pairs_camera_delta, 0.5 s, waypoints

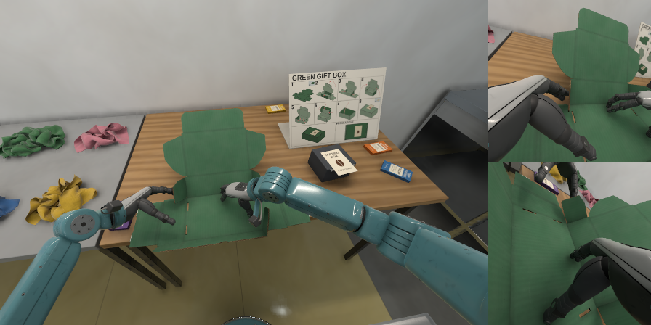R -23 147 636, -2 67 74, -81 -45 38, 96, tips 15 -13 123, 21 106 124, 4 111 124. L -215 130 584, 81 34 47, 20 59 -78, 96, tips 16 13 123, 21 -106 124, 4 -106 125. Base. Head -8 47. Camera 1359, 0 -68 -73

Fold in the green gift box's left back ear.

R: position x=+3 y=+8 z=+6 rotation rx=-1.1 ry=+0.8 rz=-0.6 grip=-4 thumb thumb_x=+0 thumb_y=+4 thumb_z=+1 index index_x=+0 index_y=+0 index_z=+0 middle middle_x=+0 middle_y=-11 middle_z=+2 | L: position x=+52 y=+0 z=+14 rotation rx=-1.3 ry=-1.2 rz=+7.4 thumb thumb_x=+0 thumb_y=+1 thumb_z=-1 index index_x=+0 index_y=+0 index_z=+0 middle middle_x=-1 middle_y=-1 middle_z=+0 | base forward=+0 left=+0 turn_left=+0.0
